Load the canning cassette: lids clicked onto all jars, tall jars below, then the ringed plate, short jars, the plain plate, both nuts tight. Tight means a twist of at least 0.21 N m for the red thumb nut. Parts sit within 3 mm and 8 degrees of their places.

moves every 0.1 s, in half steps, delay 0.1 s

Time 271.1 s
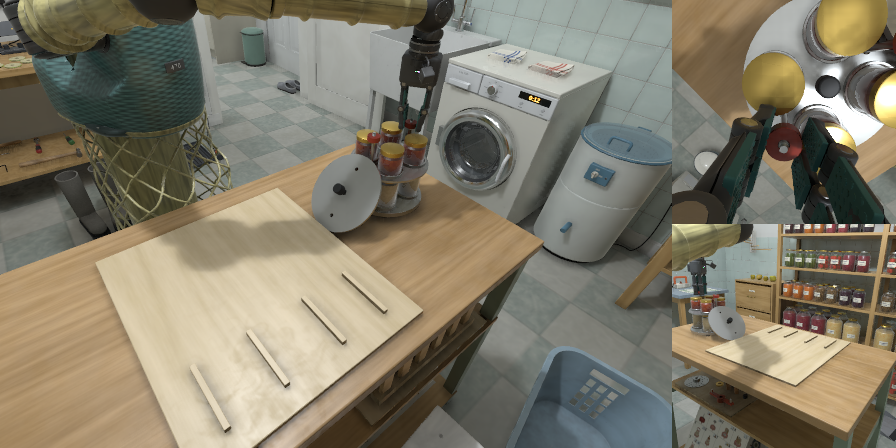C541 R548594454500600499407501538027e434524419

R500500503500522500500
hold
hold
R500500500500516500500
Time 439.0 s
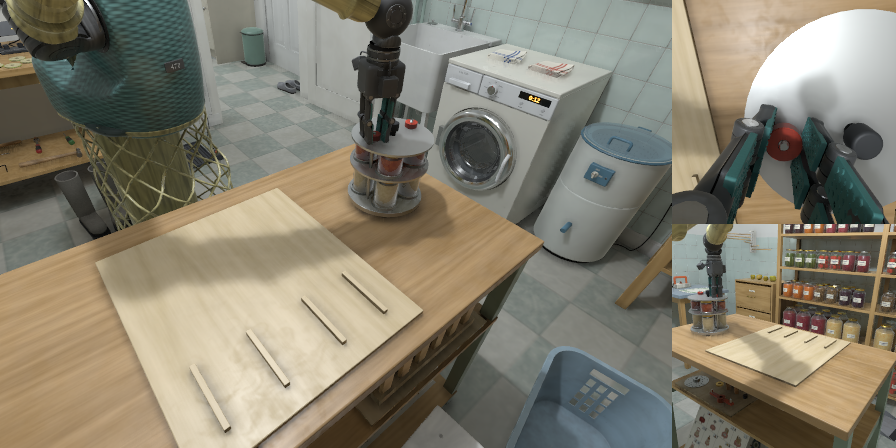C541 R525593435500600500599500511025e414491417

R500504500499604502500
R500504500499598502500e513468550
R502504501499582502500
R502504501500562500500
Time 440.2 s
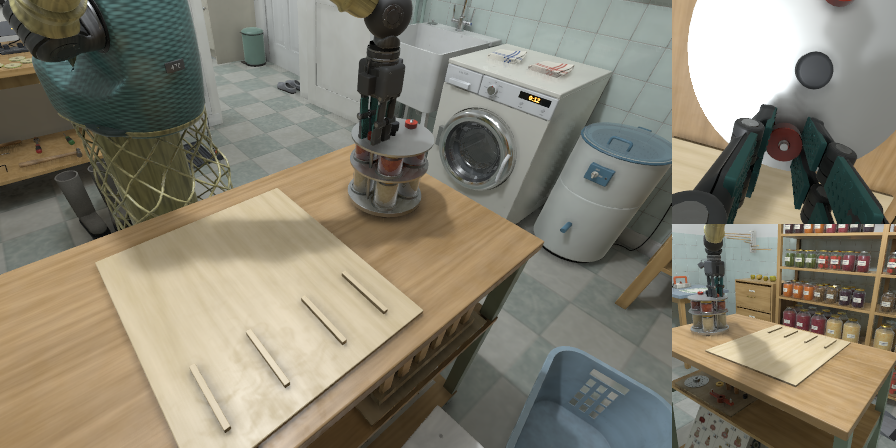C541 R525593436500600500565500424025e416483428

hold
R500500500500500500500
hold
R502500501500498500500
R502502501500464500500
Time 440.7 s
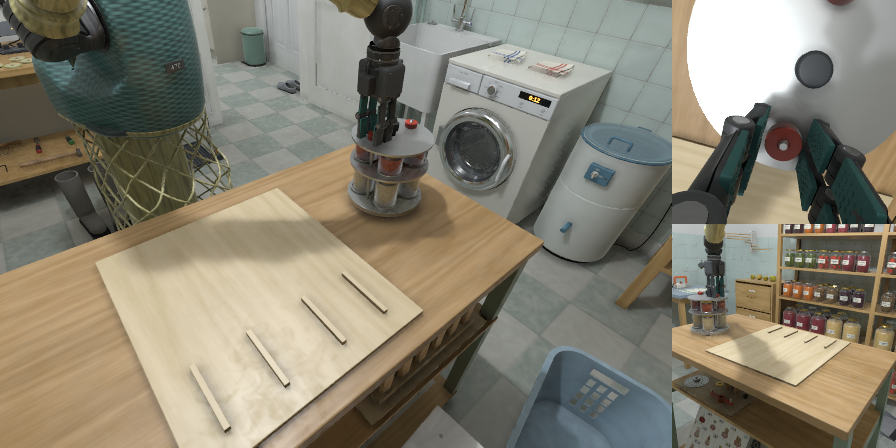C541 R525593435500600500565500424036e416483428

R500502500500422500500
R498502499500398500500
R498502499500394500500
R502500501500394500500
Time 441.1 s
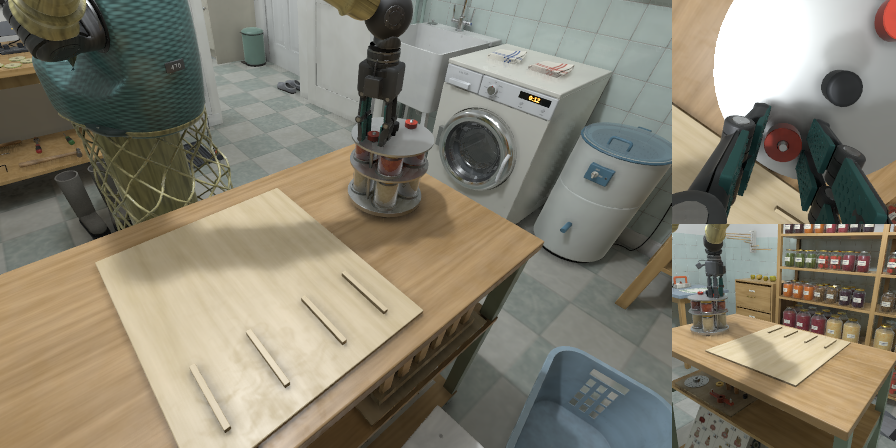C541 R525593435500600500596500473036e414490419

R502500501500394500500
R500500500500394500500e494532466
R500500500500394500500
R500500503500394500500
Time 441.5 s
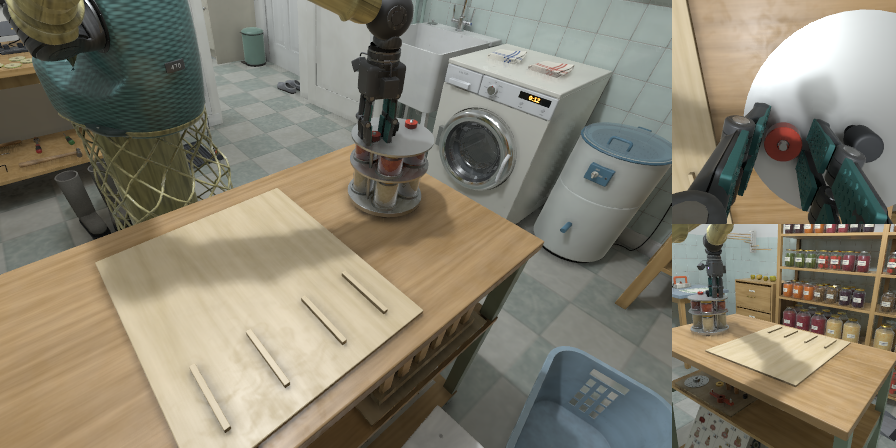C541 R525593435500600500586500551036e413497411

R500500503500396500500
R500500500500394500500
R500500500502394501500
R500500500502394501500
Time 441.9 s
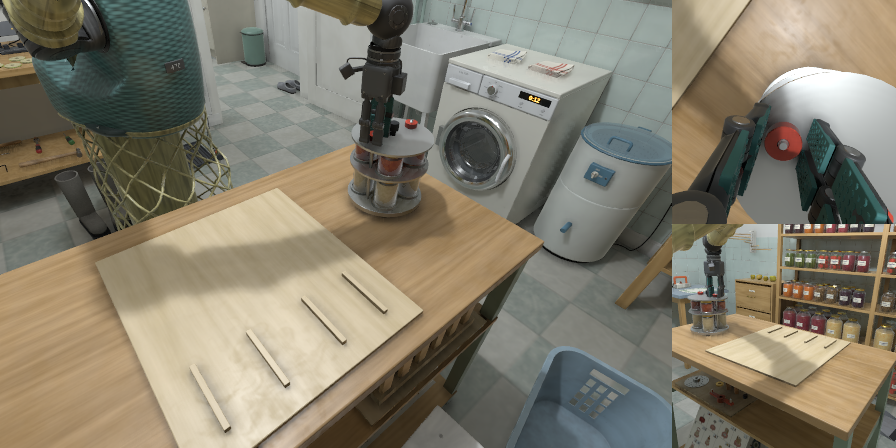C541 R525593435500600500524500597036e412505405

R499502502500394500500
R500500503501394498500
R499500502500394500500
R500500500500394500500
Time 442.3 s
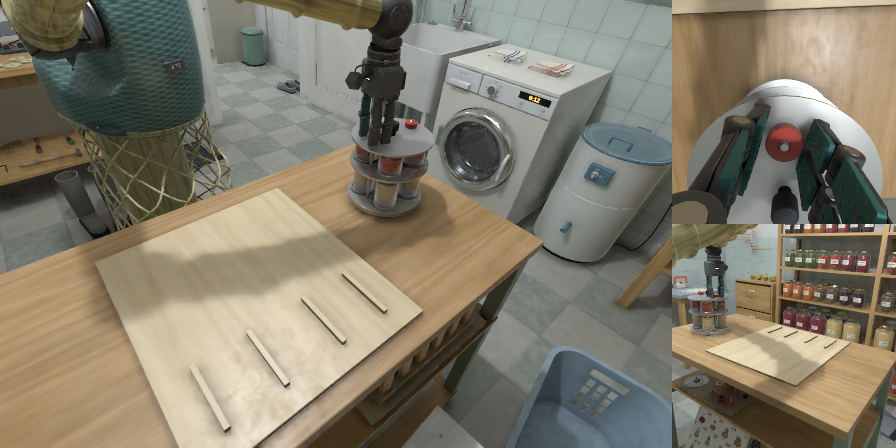C541 R525593435500600500447500585036e412512400

R502500501500394500500
R502498501500396500500
R499500502500396500500
R500500500500394500500
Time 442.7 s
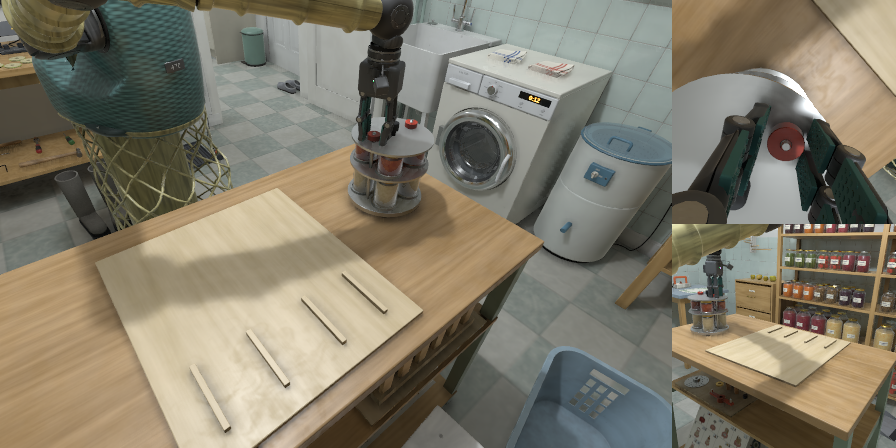C541 R525593435500600500402500521036e412518397

R500500500500394500500
R502500501500394500500
R500500503500394500500
R500500500500396500500
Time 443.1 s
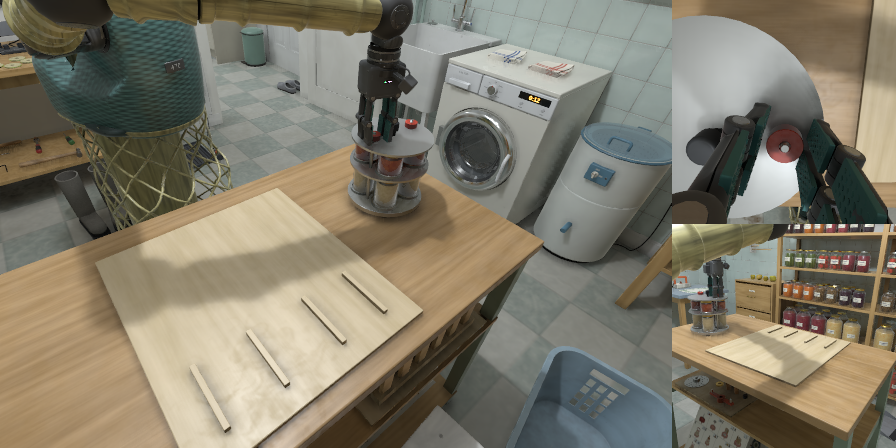C541 R525593435500600500417500444036e412524395

R500500500500398500500
R500500500500412500500
R499500502500430500500
R500500500500456500500
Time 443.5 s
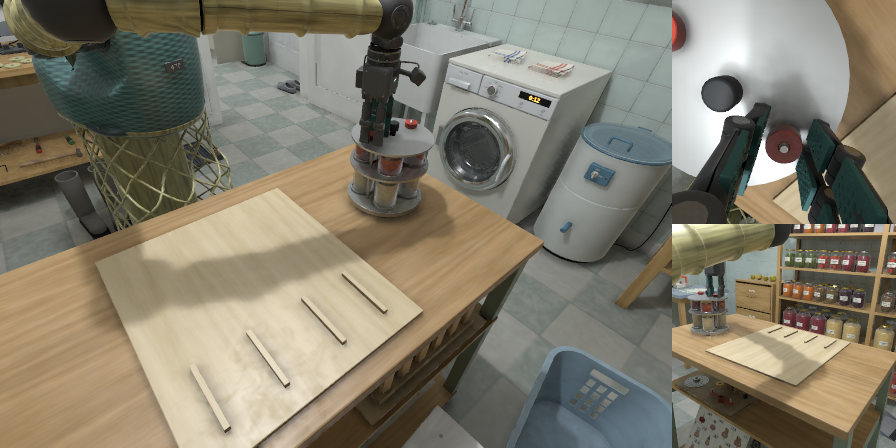C541 R525593435500600500473500404036e412527394

R500500500
hold
R499498502500500500484
hold
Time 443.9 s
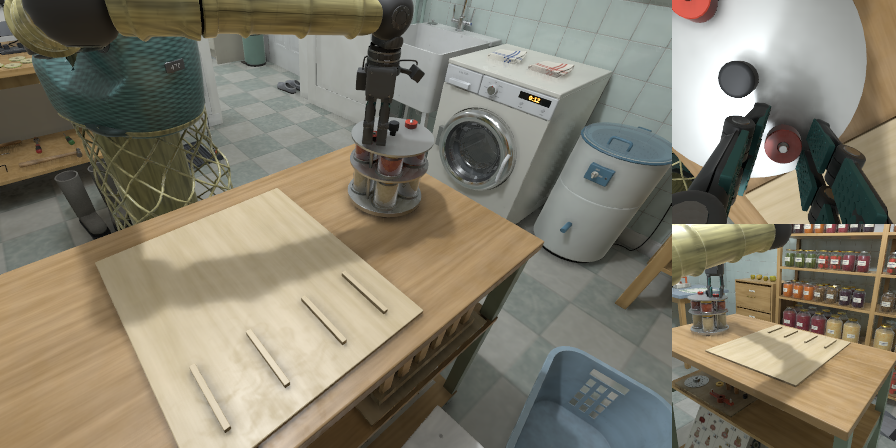C541 R525593435500600500486500401036e412528394

hold
R502500501
R502500501500502500500
R502500501500530500500
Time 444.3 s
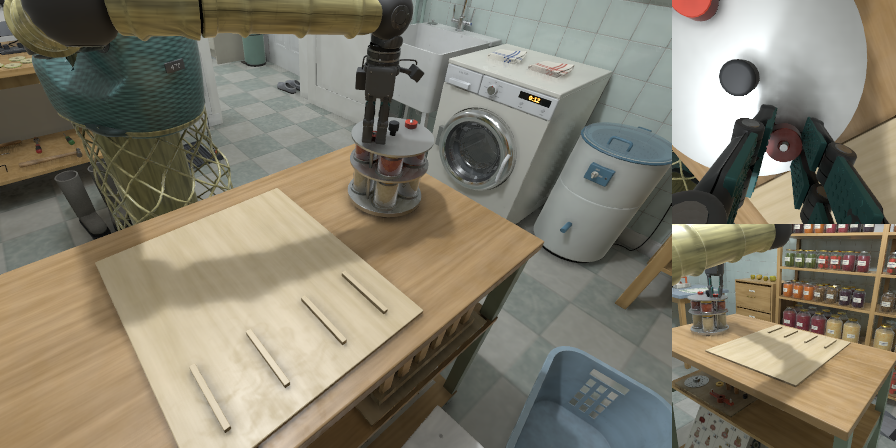C541 R525593435499600500486500401025e412528394

R502500501500572500500
R502500501500596500500
R502500501500602500500
R502500501500602500500
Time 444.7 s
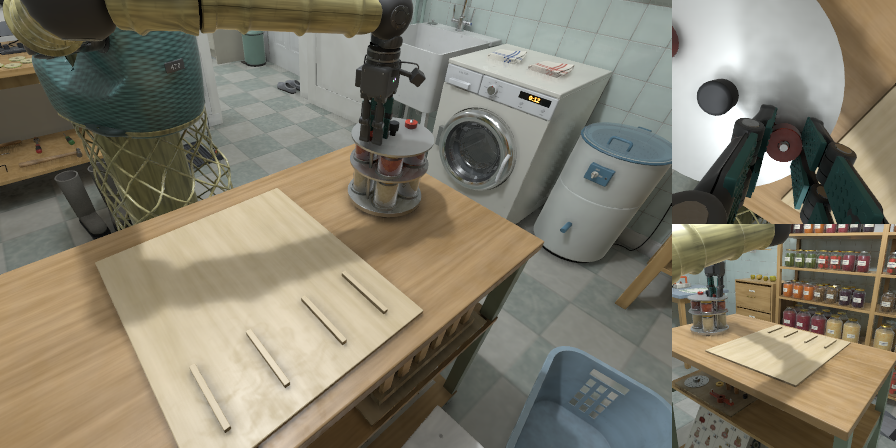C541 R524593435500600500437500422025e412524395

R502500501500604500500
R502502501500608500500
R502502501500608500500
R502502501500606500500
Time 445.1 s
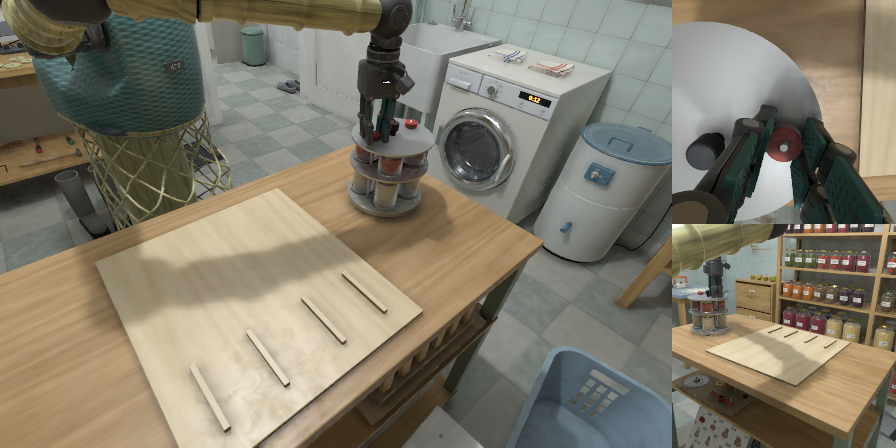C541 R524593435500600500401500490025e412519397

R502502501499606502500
R502502501500608500500
R502502501500608500500
R502502501500606500500e502466520
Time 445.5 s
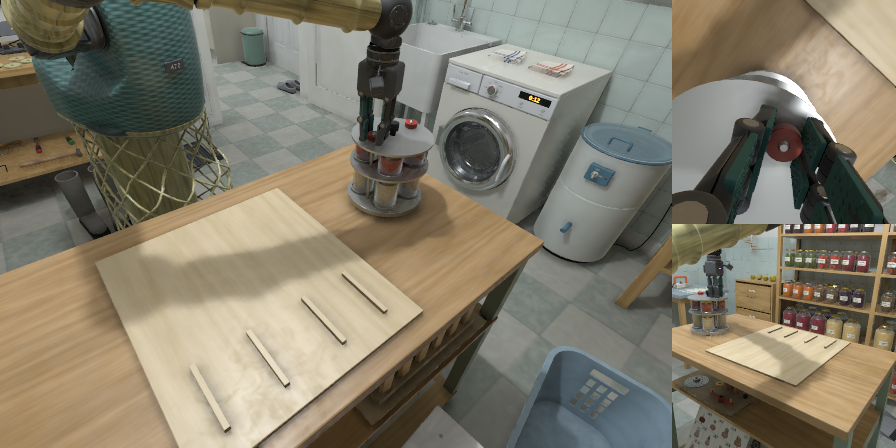C541 R524593435500600500423500564025e412513400

R502502501500606500500
R502502501500606500500
R502502501500606500500
R502502501500606500500
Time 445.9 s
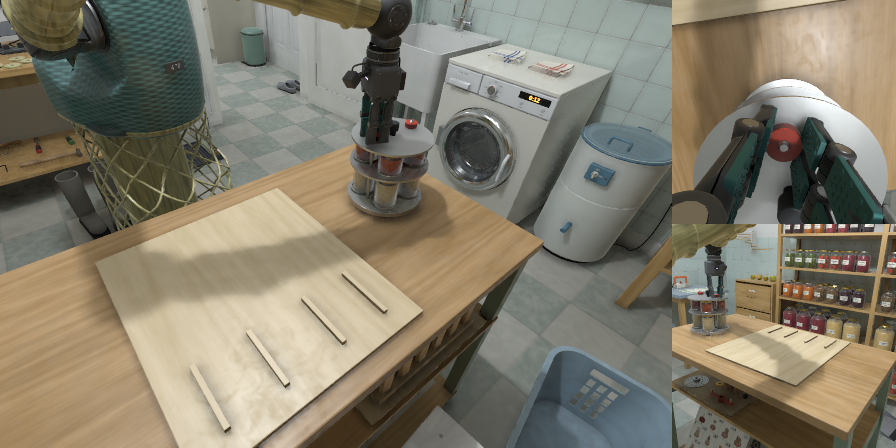C541 R524593435500600500493500600025e412506404

R503502500500606500500
R503502500500606500500
R503502500500606500500
R503502500500606500500
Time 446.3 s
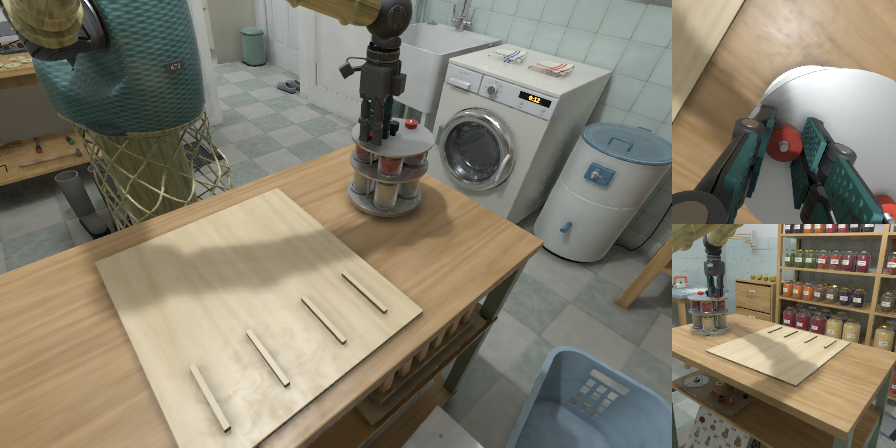C541 R525593435500600500567500574025e413499409

R502502501500606500500
R500504500500606500500e508460540
R500504500499606502500
R500504500499606502500
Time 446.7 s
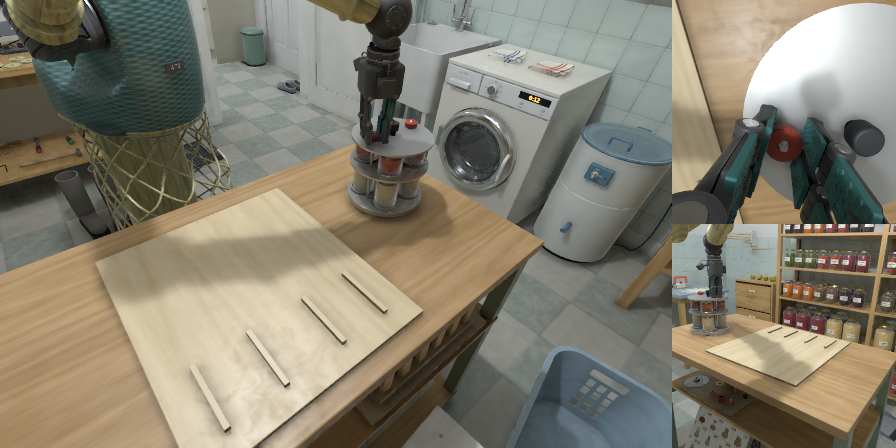C541 R525593435500600500600500504025e414491417

R500504500499606502500
R501504498499596502500
R501504498499576502500
R501504498500550500500
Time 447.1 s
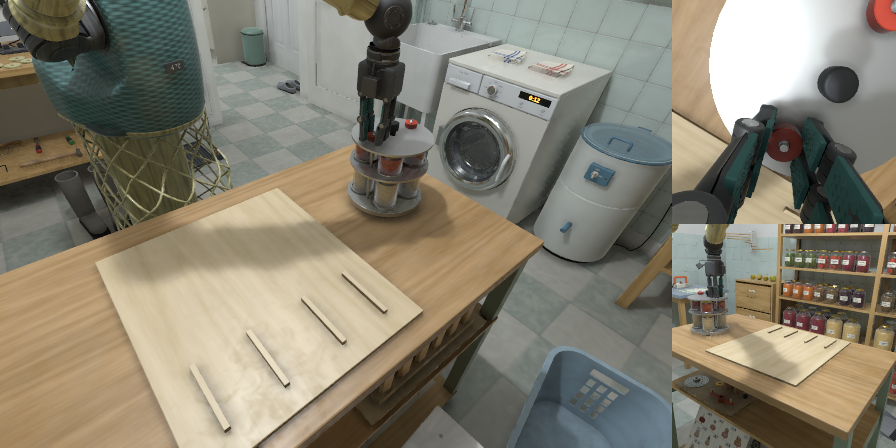C541 R525593436500600500576500435025e416485426

R501504498500522500500
hold
hold
R500500500500500500500
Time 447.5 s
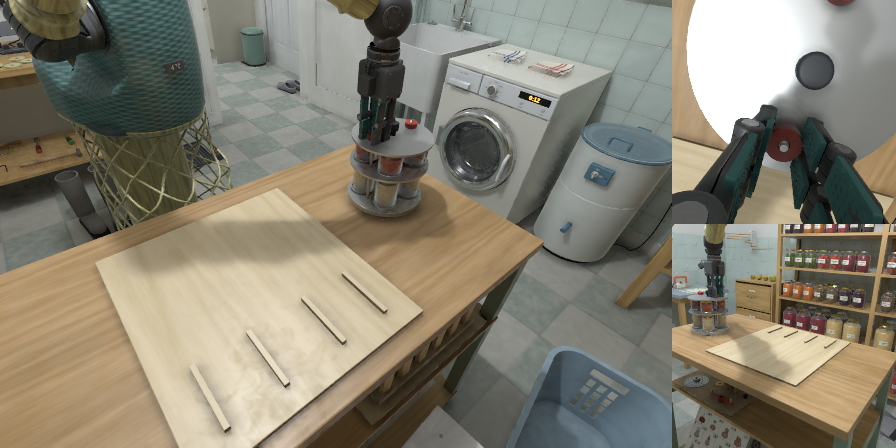C541 R525593436500600500565500424025e416484427

hold
hold
hold
R500500500500500500511
hold
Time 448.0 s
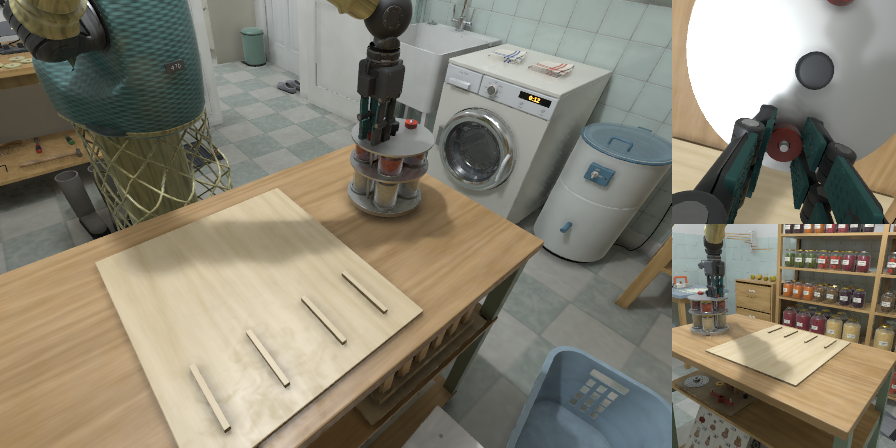C541 R525593435500600500565500424028e416484427

hold
hold
R502500501500496500500
R502502501500462500500
